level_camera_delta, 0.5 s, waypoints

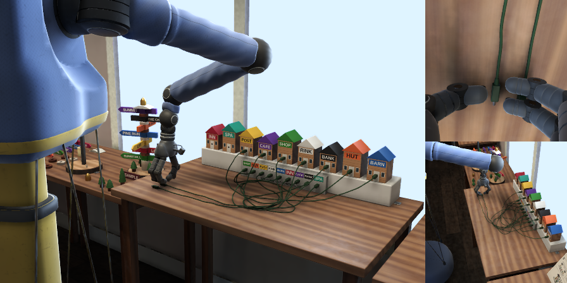R -198 628 1808, -8 100 -5, -56 -9 -82, 20, tips 0 -22 159, 15 21 160, -15 21 160. Base. Camera 649, 0 25 97, 100 0 0

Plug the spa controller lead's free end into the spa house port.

R500515499500502500499t500500500i500500500m500500500 B500500500
